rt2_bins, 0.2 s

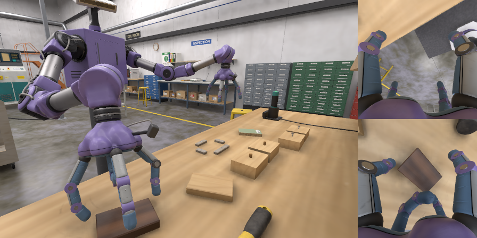R 644 -668 38, 25 -23 -94, -68 -74 0, 135, tips 0 -85 179, 109 0 179, 0 70 179, 26 0 114. L 764 307 161, -3 15 -99, -11 -98 -15, 195, tips 0 110 179, 110 0 179, 0 -110 179, -110 0 179. Camera 885 -952 321, -32 91 -26, 94 33 0

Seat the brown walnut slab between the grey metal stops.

0 128 128 119 128 126 128 79 128 128 128 128 128 128 128 128 128 128 128 128 128 128 128 128 128 128 0 128 128 128 128 128 128 128 128 128 128 128 128
